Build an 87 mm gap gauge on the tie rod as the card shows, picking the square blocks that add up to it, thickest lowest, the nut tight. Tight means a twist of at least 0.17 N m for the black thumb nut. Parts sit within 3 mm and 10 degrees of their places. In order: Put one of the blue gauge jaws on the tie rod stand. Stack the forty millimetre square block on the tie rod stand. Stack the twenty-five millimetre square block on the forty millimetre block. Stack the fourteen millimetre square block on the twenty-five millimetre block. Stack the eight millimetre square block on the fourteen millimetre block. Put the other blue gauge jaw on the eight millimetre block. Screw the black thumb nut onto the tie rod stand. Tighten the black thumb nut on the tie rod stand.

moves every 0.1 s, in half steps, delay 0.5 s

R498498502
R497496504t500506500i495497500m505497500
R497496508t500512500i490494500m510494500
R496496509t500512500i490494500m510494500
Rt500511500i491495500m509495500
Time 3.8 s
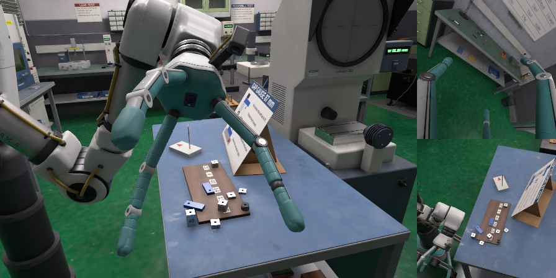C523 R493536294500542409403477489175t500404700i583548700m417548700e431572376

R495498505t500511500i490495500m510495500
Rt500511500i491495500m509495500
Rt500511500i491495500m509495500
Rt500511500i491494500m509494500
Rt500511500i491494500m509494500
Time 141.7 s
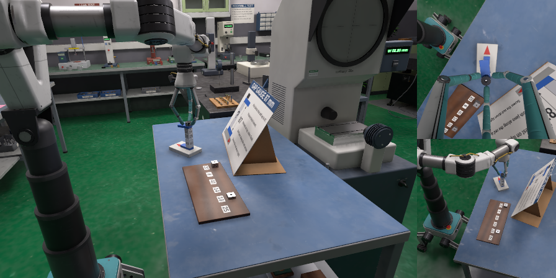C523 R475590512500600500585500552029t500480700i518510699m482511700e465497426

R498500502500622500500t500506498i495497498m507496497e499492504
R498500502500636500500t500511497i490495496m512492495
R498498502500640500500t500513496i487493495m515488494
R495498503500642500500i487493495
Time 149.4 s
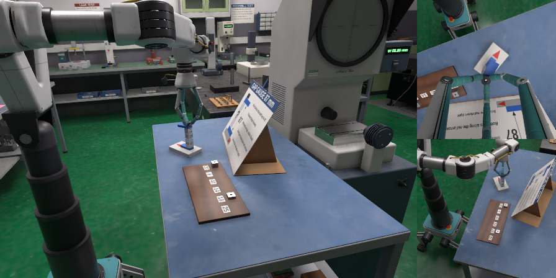C523 R475590512500600500569500573017t500484699i512507699m488508699e465498425

R495500503500628500500
R495500503500628500500
R495500503500628500500
R495500503500628500500
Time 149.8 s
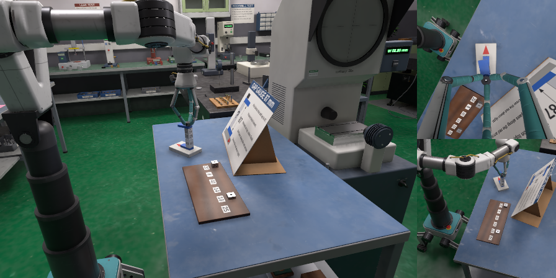C523 R475590512500600500600500509016t500485699i512507699m488508699e465497426

R495500503500628500500t500520493m523481488
R495498503500628500500
R495498505500628500500
R497498506500628500500e497488506
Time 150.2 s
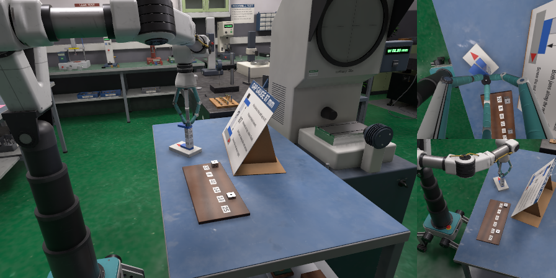C523 R475591512500600500579500439016t500485699i512508699m488509699e465496426

R497498506500628500500
R497498506500628498500m522480489
R497498506500626500500
R497498506500620500500
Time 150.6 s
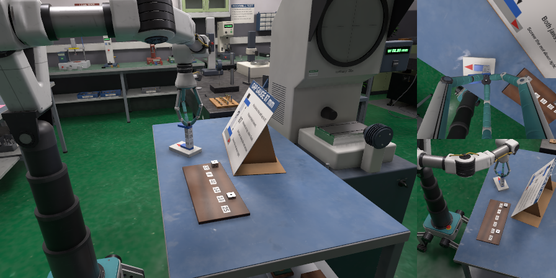C523 R475591511500600500508500400016t500485699i512508699m488509699e465495426

R497498506500612500500
R497498506500606498500
R497498506500604498500
R499498506500604500500i474484488m521479489
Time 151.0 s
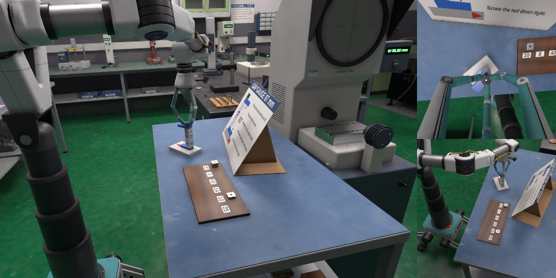C523 R475591511500600500446500416016t500485699i512508699m488508699e464492427

R499498504500604500500
R499498504500602500500
R499498504500598498500i473486488m519478489
R499498504500570498500e497486504
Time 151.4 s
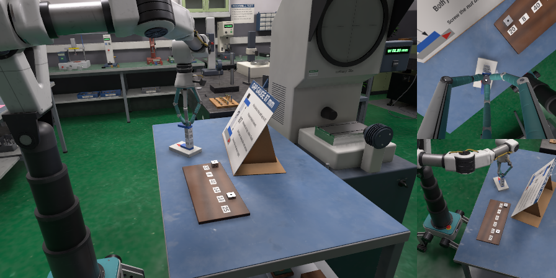C523 R475591512500600500404500472016t500485699i513506699m489508699e464491428

hold
R500498502500514500500
Ri472487488m518477489
hold
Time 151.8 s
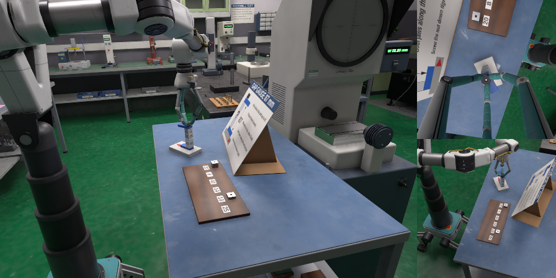C523 R475591512500600500403500523016t500484699i513506699m489508699e464490428

hold
R500498502500520500500
R500498502500538500500i472488488m517476489
R500498502500554500500
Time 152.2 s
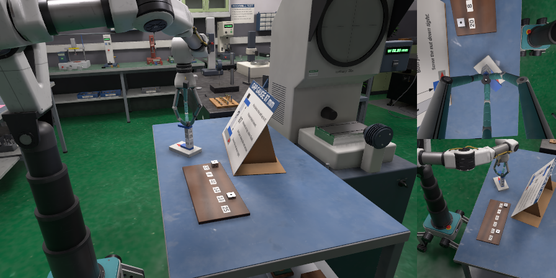C523 R475591512500600500408500539016t500484699i513506699m489508699e463488429

R500498502500556498500
R500498502500542498500
Rt501521493m517475489
hold
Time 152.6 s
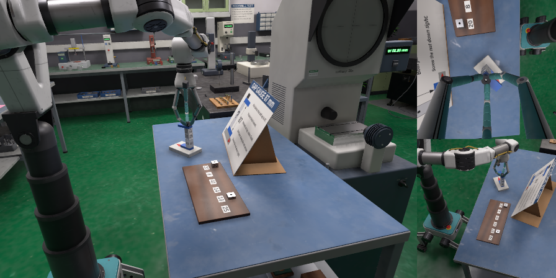C523 R475591512500600500414500550016t500484699i513506699m489508699e463488429

Rt501521493i471489488m516474489
hold
hold
R500498502500524500500
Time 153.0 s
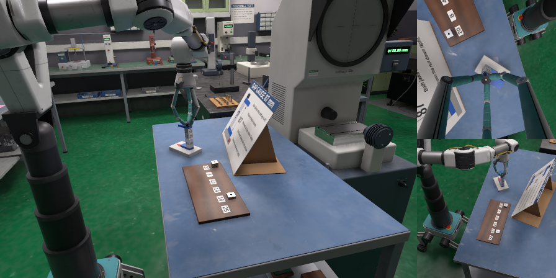C523 R475591512500600500426500568016t500484699i513505699m489508699e463487429

R500498502500544500500t501521492i471490487m515473489
R500498502500542500500
hold
hold
hold
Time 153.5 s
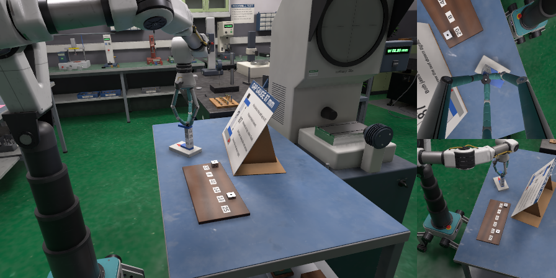C523 R475591512500600500429500570016t500484699i513505699m489508699e463487429

R500498500
hold
R500498500500514500500
R500498500500536500500t501522493i473489489
